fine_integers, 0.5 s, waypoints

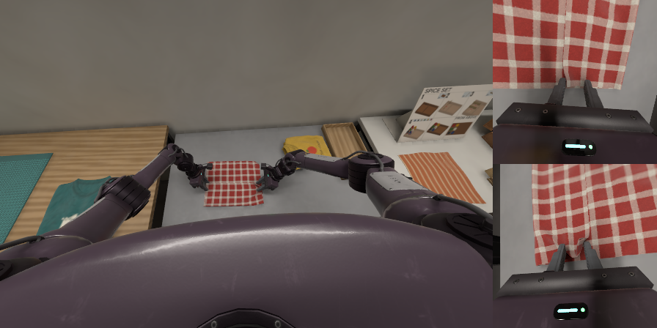R 421 -103 778, -9 58 -81, 98 -8 -17, 34. L 453 178 776, -19 -24 -95, -98 8 18, 34. Base. Head -6 62. Camera 121 -6 1615, 47 -5 -88, -10 -100 0
42124,-10304,77824,-19338,-16907,-4468,3376,45272,17776,77616,19440,-20589,631,3374,0,0,0,-978,10796

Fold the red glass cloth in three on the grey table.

42721,-10362,78624,-19362,-17014,-4581,3407,45869,17717,78416,19480,-20648,797,3405,-1,-32,-1,-974,10796
